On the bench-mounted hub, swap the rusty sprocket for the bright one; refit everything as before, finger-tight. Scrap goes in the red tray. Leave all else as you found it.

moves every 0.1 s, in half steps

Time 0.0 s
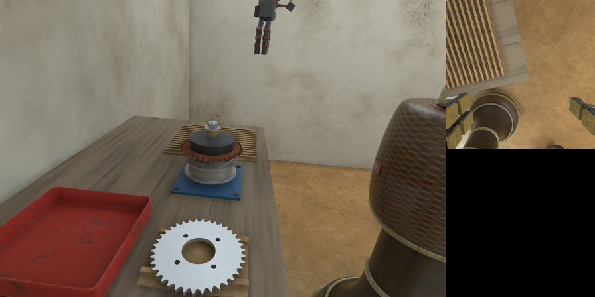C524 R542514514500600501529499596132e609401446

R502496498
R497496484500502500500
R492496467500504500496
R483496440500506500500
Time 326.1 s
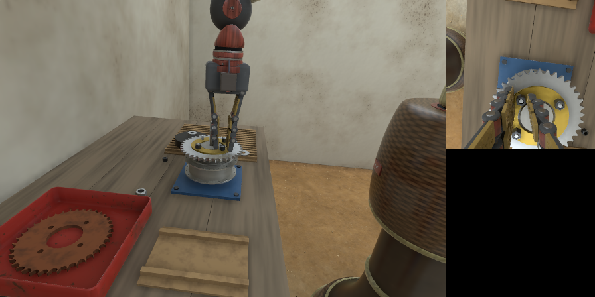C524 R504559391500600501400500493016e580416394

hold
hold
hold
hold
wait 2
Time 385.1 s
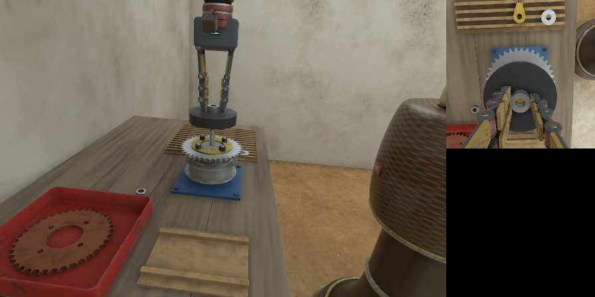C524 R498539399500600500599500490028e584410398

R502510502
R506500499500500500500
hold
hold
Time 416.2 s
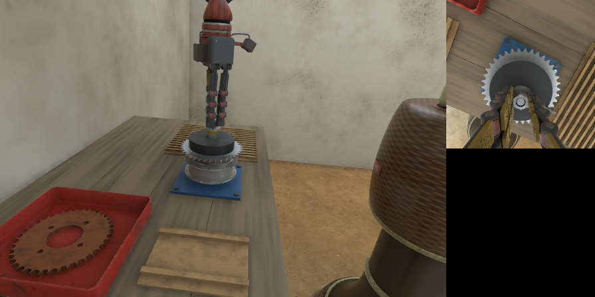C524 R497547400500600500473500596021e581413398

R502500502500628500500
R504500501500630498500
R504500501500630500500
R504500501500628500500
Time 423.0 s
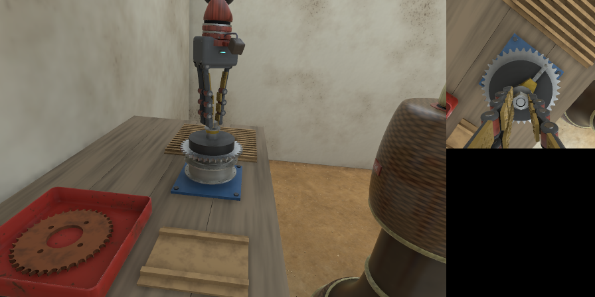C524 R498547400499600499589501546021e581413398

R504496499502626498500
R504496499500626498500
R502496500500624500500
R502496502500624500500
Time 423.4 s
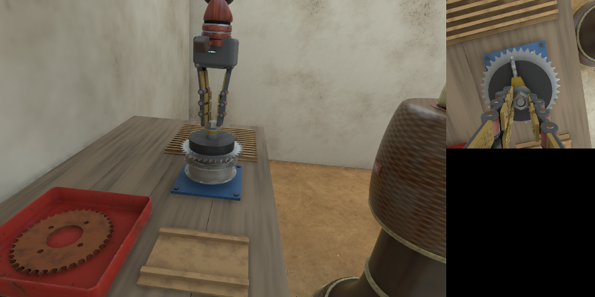C524 R498547400500600500592500461021e581413398

R502496502500626498500
R502496500500626498500
R502496500500618498511
R502496500500576500500
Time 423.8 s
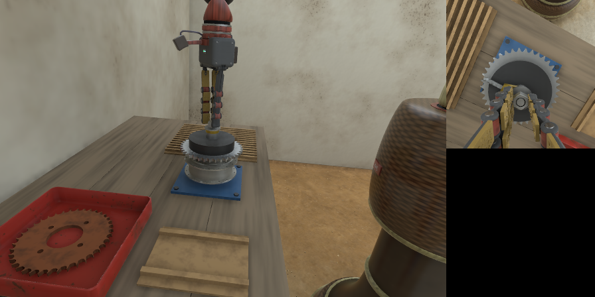C524 R498547400500600500531500405021e581413398

R502496502500532500500
hold
hold
hold
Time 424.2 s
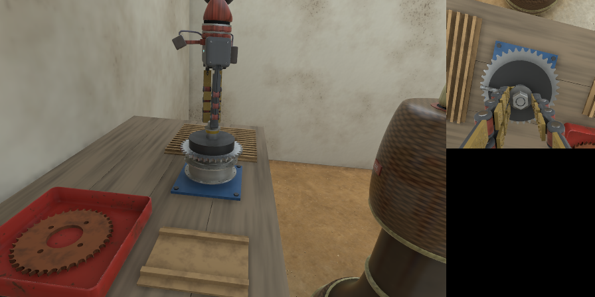C524 R497547400500600500517500401033e581413398

R504496501
hold
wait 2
R502496502500454500500
R502496502500406500500
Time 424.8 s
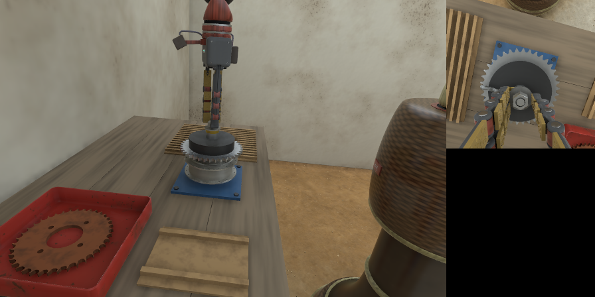C524 R498547400500600500527500404033e581413398

R502496502500382502500
R502498502498380502500
R504496501498380500500
R502496502500380500500
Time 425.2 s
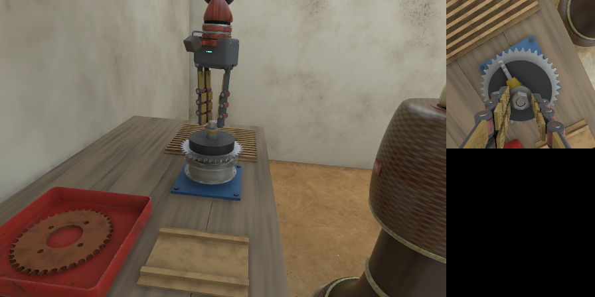C524 R498547400500600500589500455033e581413398

R502496502500380502500
R502498500498380502500
R504496501498380500500
R502496502500380500500
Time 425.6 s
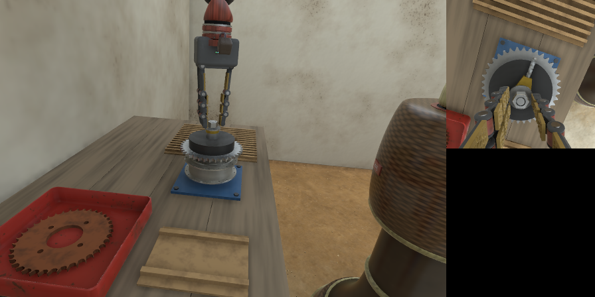C524 R498547399500600499593501536033e581413398

R502496502500380502500
R502496502500380502500
R504496501500380500500
R502496502500380500500
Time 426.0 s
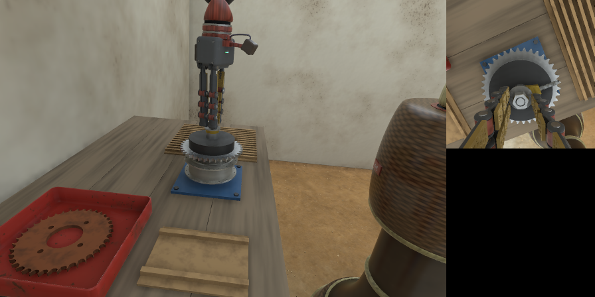C524 R498547400500600500536500593033e581413398

R502496502500380500500
R502496502498380500500
R504496501498380500500
R502498502498380502500
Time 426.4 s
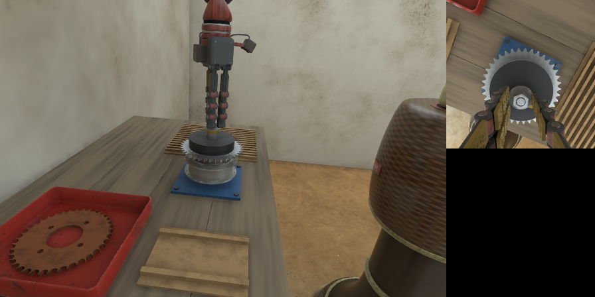C524 R498547400500600499454501589033e581413398

R502498502500380502500
R502496502500388502484
R502496500500426500500
hold
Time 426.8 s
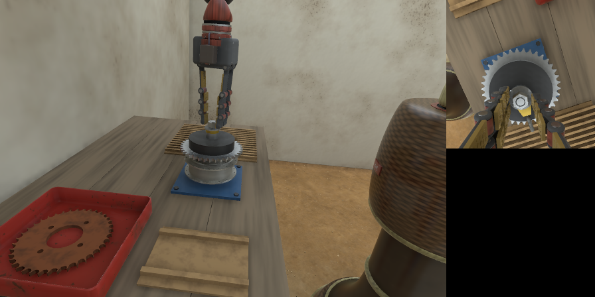C524 R497547400500600500407500536033e581413398

hold
hold
hold
hold
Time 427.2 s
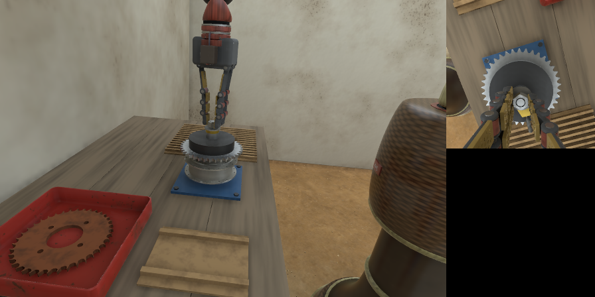C524 R497547399500600500406500535022e581413398

hold
R504496501500508502500
R504496501500546500500
R504496501500588500500
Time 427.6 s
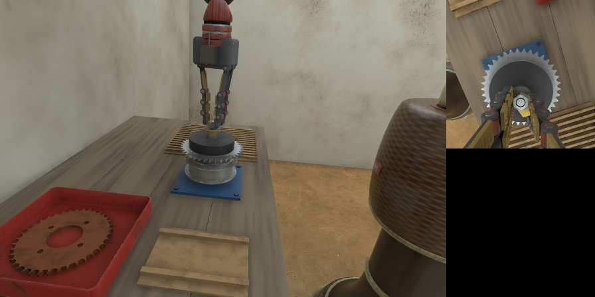C524 R497547399500600500411500545021e581413398

R504496501500614500500
R504496501500620500500
R504496501500620498500
R504496501500620498500
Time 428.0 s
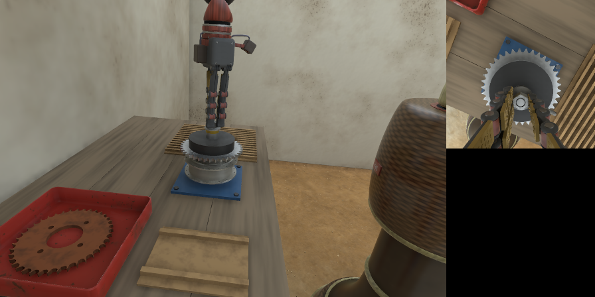C524 R497547400499600500471500596021e581413398

R504496501500620498500
R504496501500620498500
R504496501500620498500
R504496501500620498500
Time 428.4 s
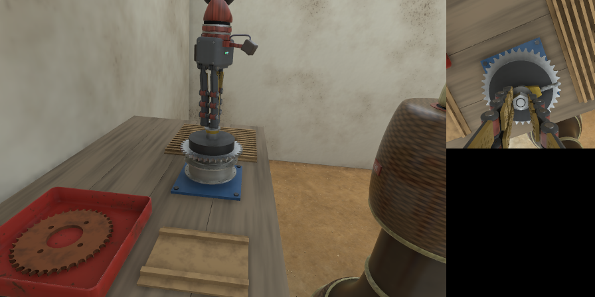C524 R497547400499600500552501586021e581413398

R504496501500620498500
R504496499500620498500
R504496499500620498500
R504496499502620498500
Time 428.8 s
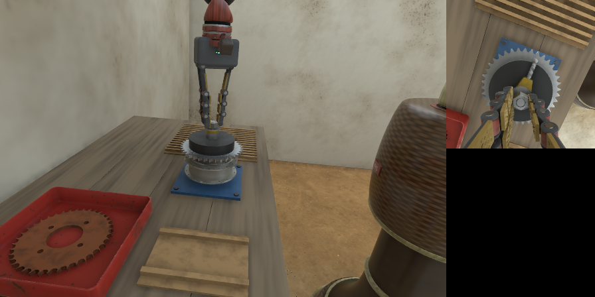C524 R498547400499600499598501519021e581413398

R504496499500620498500
R502496500500620498500
R502496500500622498500
R502496500500622498500
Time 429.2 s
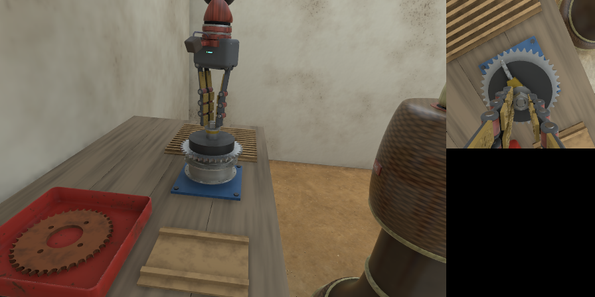C524 R498547400500600500580500439021e581413398

R502496500500620500500
R502496500500612500511
R502496500500574500500
hold
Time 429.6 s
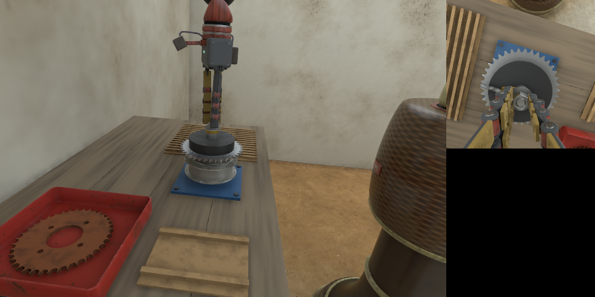C524 R498547400500600500519500402022e581413398

hold
R502496502500500500500
hold
R503496504500492500500
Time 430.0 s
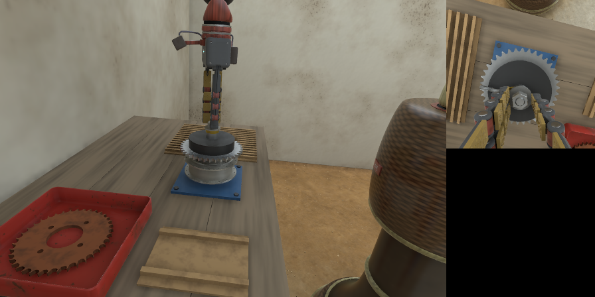C524 R497547399500600500517500401033e581413398

R504496501500450500500
R504496501498406500500
R504496501498380500500
R502498502498376502500
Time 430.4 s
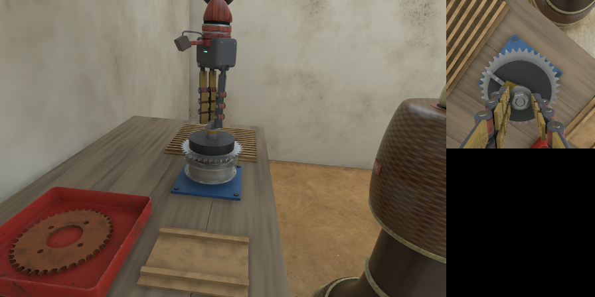C524 R498547400500600500565500424033e581413398

R502498502500376502500
R502496502500376502500
R502494502500374500500
R502496502498374500500
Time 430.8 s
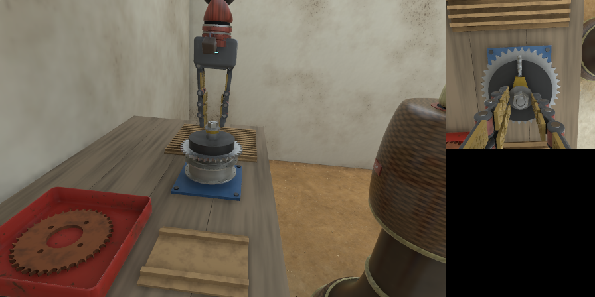C524 R498547400500600500600500501033e581413398

R502498502498374500500
R504498501500376502500
R504496501500376502500
R504494501500376500500
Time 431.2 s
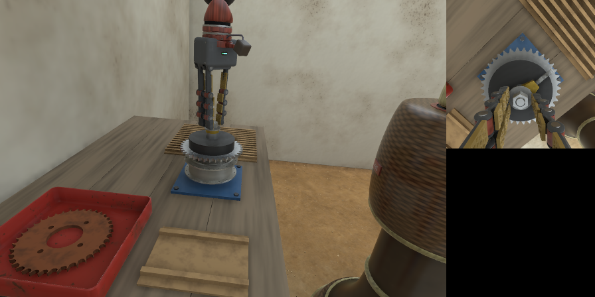C524 R498547400500600500564500577033e581413398

R500494502500374500500
R500496502498374500500
R502498502498376500500
R504498501500376502500
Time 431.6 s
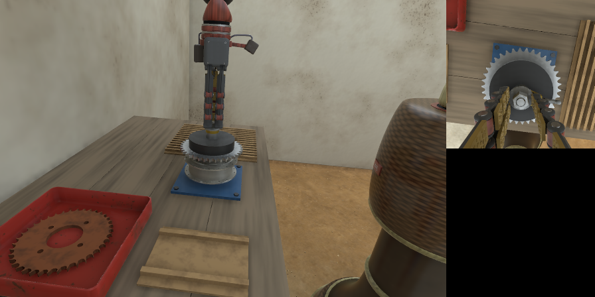C524 R497547400500600499482501598033e581413398

R504496501500374502500
R504496499500374502500
R502496502498376500500
R502498502500376500500
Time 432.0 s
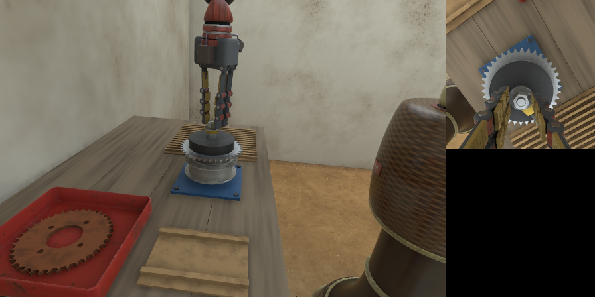C524 R498547399500600500413500550033e581413398

R500496502500374502500
R502496500498374502500
R504496501498376500500
R504496501500384500482
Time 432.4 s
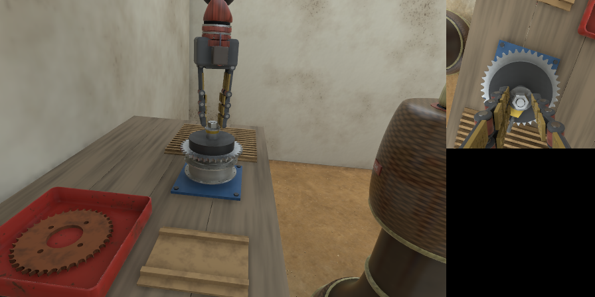C524 R498547399500600499406500465033e581413398

R502496502500424502500
R502496502500468502500
hold
hold
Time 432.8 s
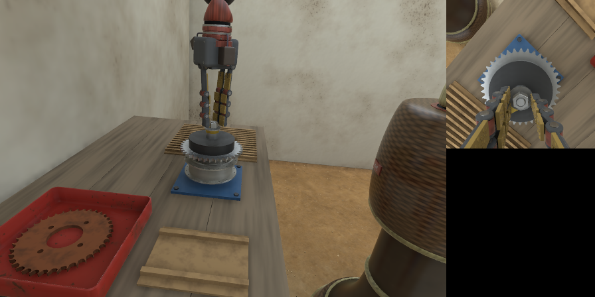C524 R498547400499600500423500436027e581413398

hold
hold
hold
hold
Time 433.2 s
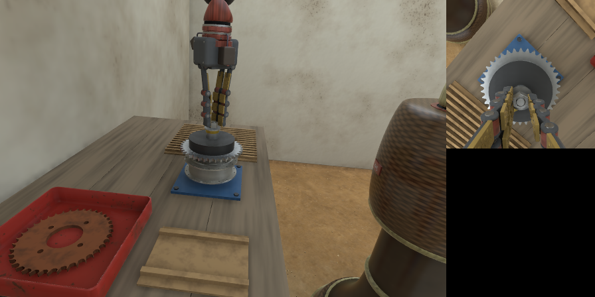C524 R498547400499600500423500436021e581413398

R502496502500500500504
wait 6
R502496502500546500500
R502496502500590500500
R502496502500616500500
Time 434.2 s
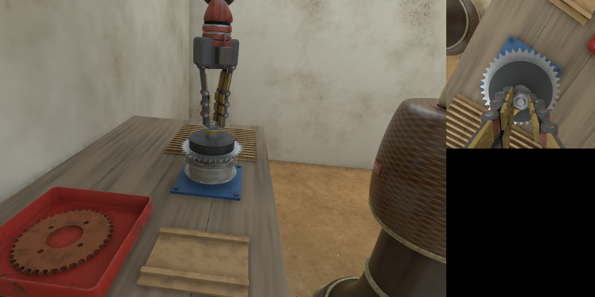C524 R498547400499600500408499461021e581413398

R502496502500616498500
R502496502500618498500
R502496502500618498500
R502496502500618498500
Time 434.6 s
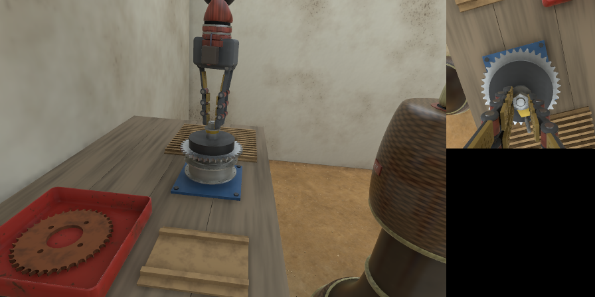C524 R498547400499600500409500541021e581413398

R502496502500618498500
R502496502500618498500
R502496502500618500500
R502496502500616500500
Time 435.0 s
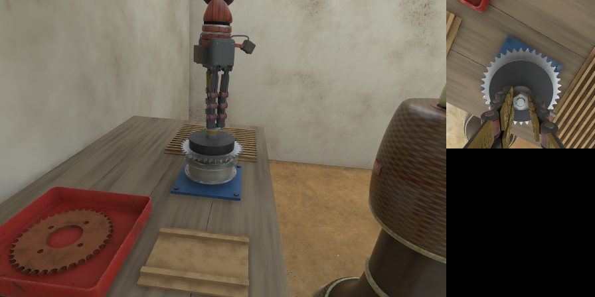C524 R498547400500600500468500595021e581413398

R502496502500616500500
R502496502500618500500
R502496502500618498500
R502496502500618498500
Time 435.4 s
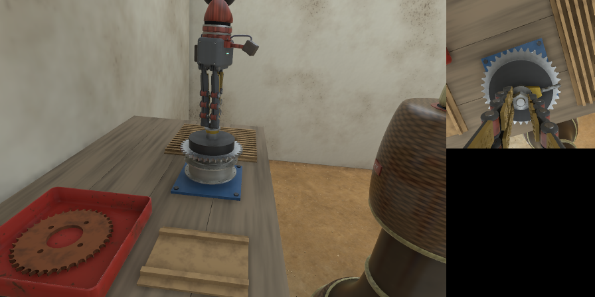C524 R498547400499600500547501588021e581413398

R502496502500618498500
R502496502502618500500
R502496502502618500500
R502496502500618500500
